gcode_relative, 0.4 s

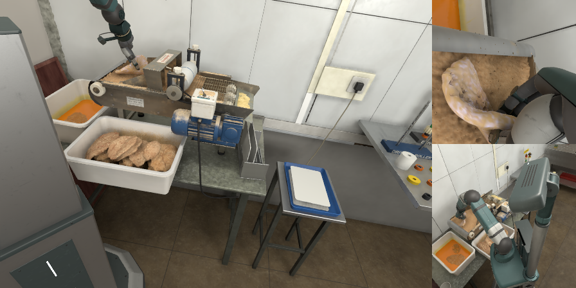R 336 -542 1067, -37 -28 -88, 90 -36 -26, 8, tips 13 36 123, 21 59 124, 4 59 125. Base. Camera -619 -56 1465, 53 -60 -60, -68 -72 12

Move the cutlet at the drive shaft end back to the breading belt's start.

G91 G1 X-13.6 Y4.6 Z3.8 A0.3 B1.0 C0.0 S43.3
M100 (thumb) -1.0 -24.5 2.3
M100 (index) 1.1 16.8 1.1
M100 (middle) -0.1 14.3 0.2
